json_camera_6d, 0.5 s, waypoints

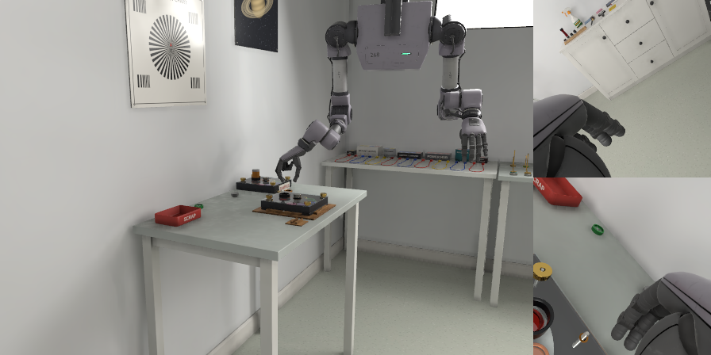R 90 5 1775, -1 98 20, -99 -4 14, 33, tips 15 23 124, 23 71 125, 5 71 125, -11 40 66, -27 37 59. L 703 -75 1550, 0 98 19, 31 -18 93, 96, tips 15 12 123, 26 -105 124, 5 -107 125, -16 -106 122, -40 -102 103. Base. Camera 434, 0 -98 -19
{"right": {"position": [0.090, 0.005, 1.775], "rotation": [-0.142, 0.199, -0.970, -0.990, -0.039, 0.137], "gripper": 0.033, "thumb": [0.015, 0.023, 0.124], "index": [0.023, 0.071, 0.125], "middle": [0.005, 0.071, 0.125], "ring": [-0.011, 0.040, 0.066], "little": [-0.027, 0.037, 0.059]}, "left": {"position": [0.703, -0.075, 1.550], "rotation": [-0.951, -0.055, 0.304, 0.309, -0.179, 0.934], "gripper": 0.096, "thumb": [0.015, 0.012, 0.123], "index": [0.026, -0.105, 0.124], "middle": [0.005, -0.107, 0.125], "ring": [-0.016, -0.106, 0.122], "little": [-0.040, -0.102, 0.103]}, "base": [0.000, 0.000, 0.000]}

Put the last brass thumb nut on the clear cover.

{"right": {"position": [0.080, 0.002, 1.815], "rotation": [0.753, 0.127, -0.646, -0.658, 0.135, -0.741], "gripper": 0.033, "thumb": [0.015, 0.022, 0.125], "index": [0.023, 0.071, 0.125], "middle": [0.005, 0.071, 0.125], "ring": [-0.011, 0.040, 0.066], "little": [-0.027, 0.037, 0.059]}, "left": {"position": [0.702, -0.074, 1.550], "rotation": [-0.951, -0.054, 0.304, 0.309, -0.178, 0.934], "gripper": 0.096, "thumb": [0.015, 0.012, 0.123], "index": [0.026, -0.105, 0.124], "middle": [0.005, -0.107, 0.125], "ring": [-0.016, -0.106, 0.122], "little": [-0.040, -0.102, 0.103]}, "base": [0.000, 0.000, 0.000]}
